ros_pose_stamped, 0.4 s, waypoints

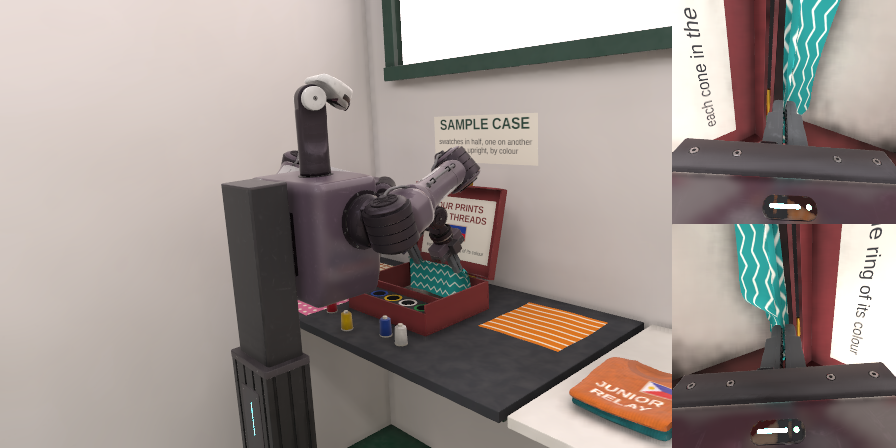R 617 92 126, 47 0 -88, 88 1 47, 3. L 613 261 124, 47 1 -88, -88 -2 -47, 3. Base. Camera -653 -1048 653, 57 79 -21, 80 -60 -8
right_pose: {position: {x: 0.6166, y: 0.0922, z: 0.1257}, orientation: {x: 0.683, y: 0.689, z: 0.173, w: 0.171}}
right_gripper: {position: 0.0027}
left_pose: {position: {x: 0.6130, y: 0.2610, z: 0.1241}, orientation: {x: -0.692, y: 0.679, z: -0.170, w: 0.173}}
left_gripper: {position: 0.0026}
base: {forward: 0.0000, left: 0.0000, turn_left: 0.000}

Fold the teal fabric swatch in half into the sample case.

right_pose: {position: {x: 0.6166, y: 0.0899, z: 0.1262}, orientation: {x: 0.683, y: 0.689, z: 0.173, w: 0.171}}
right_gripper: {position: 0.0056}
left_pose: {position: {x: 0.6129, y: 0.2595, z: 0.1257}, orientation: {x: -0.693, y: 0.679, z: -0.171, w: 0.173}}
left_gripper: {position: 0.0055}
